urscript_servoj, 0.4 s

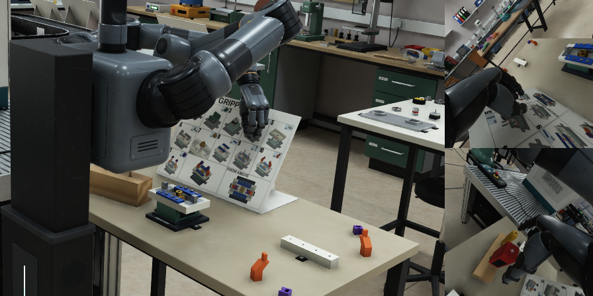R joints 117 35 -98 110 -46 30 151, 275 190 254, 0 1 -100, -25 97 1, 70, tips 17 -12 122, 29 105 124, 6 44 77, -13 41 66. L joints 88 48 -77 86 129 -67 -61, 560 6 208, 0 0 -100, 34 94 0, 19, tips 17 -29 123, 25 -64 125, 6 -64 125, -13 -41 67. Torso joints 701. Base. Camera -892 -1221 734, 71 64 -29, 69 -72 8
servoj([2.0467, 0.6026, -1.7038, 1.9213, -0.8116, 0.5182, 2.6404]) # right
rq_move(70) # right
set_thumb([0.017, -0.012, 0.122]) # right
set_index([0.029, 0.105, 0.124]) # right
set_middle([0.006, 0.044, 0.077]) # right
set_ring([-0.013, 0.041, 0.066]) # right
servoj([1.5371, 0.8330, -1.3494, 1.5078, 2.2544, -1.1667, -1.0706]) # left
rq_move(206) # left
set_thumb([0.017, -0.029, 0.123]) # left
set_index([0.025, -0.064, 0.125]) # left
set_middle([0.006, -0.064, 0.125]) # left
set_ring([-0.013, -0.041, 0.067]) # left
set_torso([0.701])
set_base([0.000, 0.000, 0.0000])

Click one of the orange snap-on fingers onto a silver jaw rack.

servoj([2.0335, 0.6465, -1.6898, 1.9388, -0.8032, 0.5483, 2.6114]) # right
rq_move(113) # right
set_thumb([0.017, 0.002, 0.124]) # right
set_index([0.028, 0.092, 0.125]) # right
set_middle([0.006, 0.044, 0.076]) # right
set_ring([-0.013, 0.041, 0.067]) # right
servoj([1.5378, 0.8309, -1.3498, 1.5064, 2.2538, -1.1668, -1.0695]) # left
rq_move(205) # left
set_index([0.025, -0.065, 0.125]) # left
set_base([0.000, 0.000, -0.0002])
